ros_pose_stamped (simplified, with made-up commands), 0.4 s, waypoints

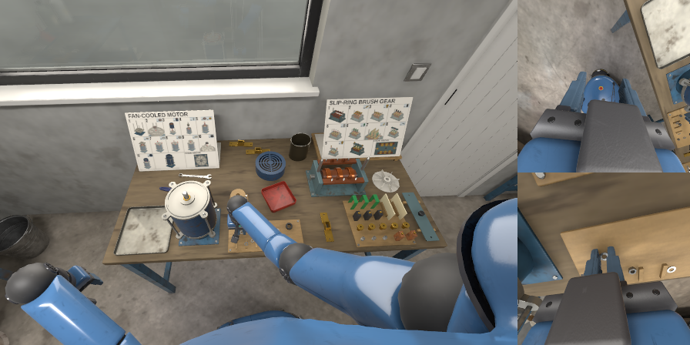R 501 -29 20, 0 0 -100, -17 -98 0, 14. L 332 442 224, 13 12 -98, 67 -75 0, 58. Base. Head -13 53. Camera 101 -16 953, 59 -13 -80, -22 -98 0
right_pose: {position: {x: 0.5006, y: -0.0292, z: 0.0200}, orientation: {x: -0.996, y: 0.087, z: 0.000, w: 0.001}}
right_gripper: {position: 0.0144}
left_pose: {position: {x: 0.3319, y: 0.4422, z: 0.2239}, orientation: {x: -0.931, y: -0.355, z: -0.081, w: 0.033}}
left_gripper: {position: 0.0575}
base: {forward: 0.0000, left: 0.0000, turn_left: 0.000}
head: {pan: -0.220, tilt: 0.921}

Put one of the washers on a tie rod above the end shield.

right_pose: {position: {x: 0.4992, y: -0.0295, z: 0.0332}, orientation: {x: -0.996, y: 0.085, z: 0.000, w: 0.000}}
right_gripper: {position: 0.0114}
left_pose: {position: {x: 0.3326, y: 0.4422, z: 0.2239}, orientation: {x: -0.931, y: -0.355, z: -0.080, w: 0.033}}
head: {pan: -0.218, tilt: 0.920}
